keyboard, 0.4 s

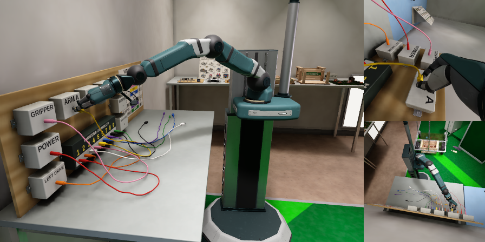R -363 223 846, -85 51 13, -23 -13 -96, 3, tips 15 33 125, 16 58 126, 7 44 63. Base. Camera 491, 0 31 95, 100 1 0

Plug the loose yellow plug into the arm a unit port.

> a1 s5 x3
